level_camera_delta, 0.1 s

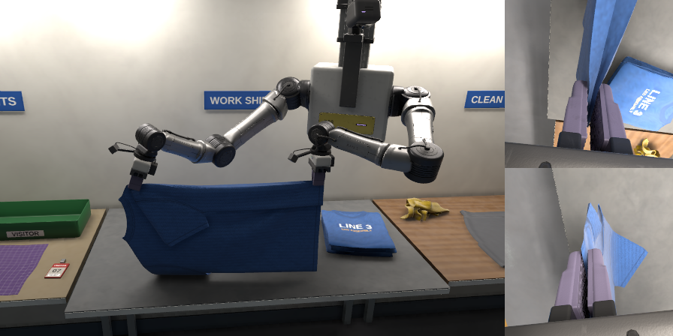R -374 543 1270, -35 94 -4, -13 0 99, 4. L 239 547 1349, 0 100 0, -12 0 99, 8. Base. Camera 944, 1 35 94, 100 -2 0

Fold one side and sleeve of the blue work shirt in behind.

R509471485500500500499 L509470485500500500501 B500500500
